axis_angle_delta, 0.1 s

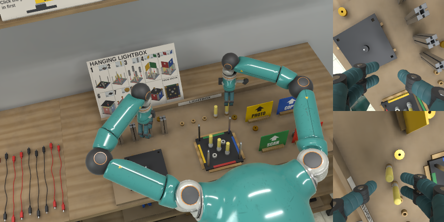R 589 -89 127, 0 0 -100, -97 25 0, 36, tips 0 -27 145, 12 26 146, -12 26 146. L 456 303 207, 0 0 -100, 87 -50 0, 28, tips 0 23 145, 12 -22 147, -12 -22 147. Base. Camera -558 350 1549, 63 -8 -77, -22 -97 -8

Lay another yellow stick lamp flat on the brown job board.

right position: 0.0 0.0 -0.6; gripper: 3.1; thumb: 0.0 0.5 0.0; index: 0.0 -0.4 0.0; middle: 0.0 -0.4 0.0
left position: 0.0 0.0 0.0; rotation: 0.95 -0.29 0.16 0.1; gripper: 2.8; thumb: 0.0 0.0 0.0; index: 0.0 0.0 0.1; middle: 0.0 0.0 0.1
base: 0.0 0.0 0.0
